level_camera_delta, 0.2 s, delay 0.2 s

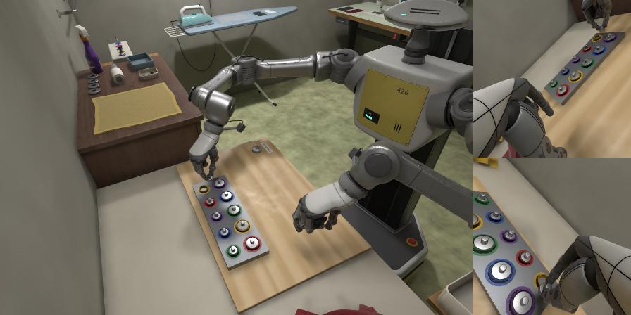R -139 633 710, 1 100 0, -71 1 -70, 0, tips 17 38 134, 18 61 135, 7 49 68, -11 47 60. L 153 591 452, -1 100 0, 99 0 10, 36, tips 13 -15 134, 17 -87 135, 7 -47 80, -11 -43 71. Base. Camera 713, -4 62 78, 100 7 0

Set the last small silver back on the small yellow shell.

R480503481500504501499t501511496i501489496m500499501 L527496479500497499500t500499500i500501500m500500499r500500499 B500500500
